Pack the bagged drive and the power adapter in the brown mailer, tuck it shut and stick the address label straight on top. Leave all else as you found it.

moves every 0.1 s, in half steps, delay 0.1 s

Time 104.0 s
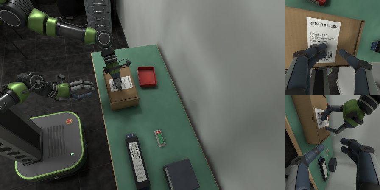C559 R460682355592528528527404508040t500471646i512528647m488528646e381621267 L492699377522597486528480406029t500524646i512477647m488479646e393623405

L534508512
L534506512m500490503
L532506511
L532506511m500489503
L532508511m500488503
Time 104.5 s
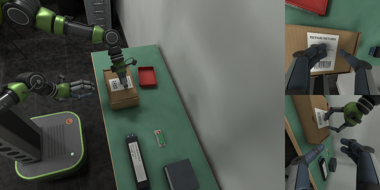C559 R460682355592528528527404508040t500471646i512528647m488528646e382621267 L499698379522596485528479406029t500524646i512477647m488480646e401620405

L532508511
L530508511m500487504
L524508510
L521506509m500486504
L513506507
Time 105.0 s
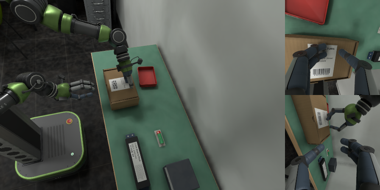C559 R460682355592528528526404508040t500471646i512528647m488528646e382621267 L505698381522596485528479406029t500524646i512477647m488479646e408617406

L507496506m500486504
L496484507m500486503
L480468514503500497500
L464454525505500495500
L440444538510500494500m500504499
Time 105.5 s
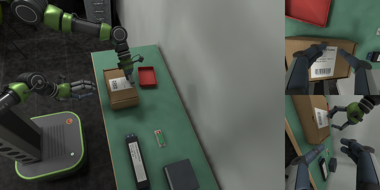C559 R461683356592528528527404508040t500471646i512528647m488528646e382621267 L504694383523596487528480406036t500524646i512477647m488466649e403620406

L421444552514500493500m500510498
L404448562516500493500m500510498
L396450569518498492500m500507498
L391454572518498492500
L391454572520498492500
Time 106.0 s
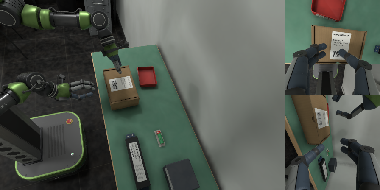C559 R461683356592528528527404508040t500471646i512528647m488528646e382621267 L485682396529596498528490405030t500524646i512477647m488477647e378626407

L401458566518498494500
L413464556515498495500
L435474543511500496500
L454482531509500498500
L476490515
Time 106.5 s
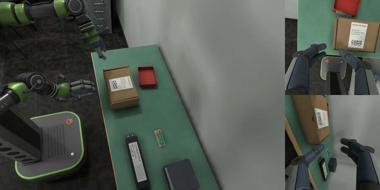C559 R460683356592528528527404508040t500471646i512528647m488528646e382621267 L467675408533594508528498404030t500524646i512477647m488477646e359627405

L488496506
L498498502502500500500
hold
hold
L498500500
hold
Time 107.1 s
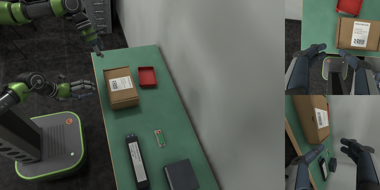C559 R461683356592528528527404508040t500471646i512528647m488528646e382621267 L466675409533594509528500404030t500524646i512477647m488477646e358627404

R496498499
L498502500
hold
hold
hold
hold
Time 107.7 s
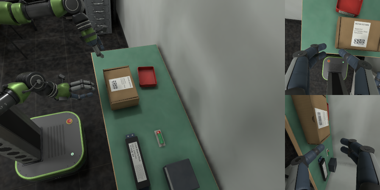C559 R460682355592528528527404508040t500471646i512528647m488528646e382620267 L466675409533594509528500404030t500524646i512477647m488477646e358627404

hold
L498498500
hold
hold
hold
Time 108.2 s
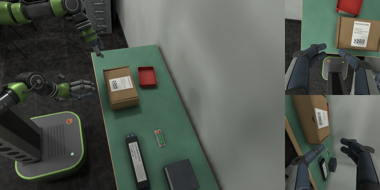C559 R460682355592528528527404508040t500471646i512528647m488528646e382620267 L466675409533594509528500404030t500524646i512477647m488477646e358627404

done
